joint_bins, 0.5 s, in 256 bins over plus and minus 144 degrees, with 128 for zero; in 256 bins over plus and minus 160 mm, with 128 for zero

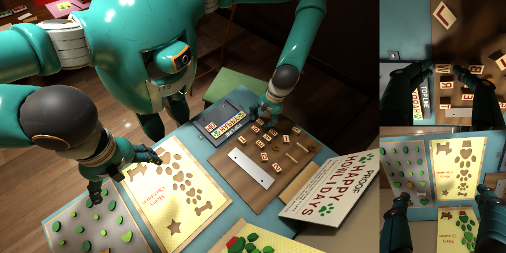R joints 114 90 -91 121 111 -86 -38, 371 -289 265, 0 0 -100, 0 100 0, 126, tips 0 -75 146, 12 74 147, -12 74 147. L joints 91 67 -99 113 -94 62 64, 409 227 40, 0 0 -100, 100 -3 0, 39, tips 0 29 146, 12 -28 147, -12 -28 147. Torso joints 477. Base. Camera 557 -248 664, -43 32 -85, 63 78 -3

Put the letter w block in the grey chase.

128 128 128 128 128 128 128 255 128 128 128 128 128 128 128 128 128 128 128 128 128 128 128 128 23 128 122 127 128 134 128 128 134 128 128 128 128 128
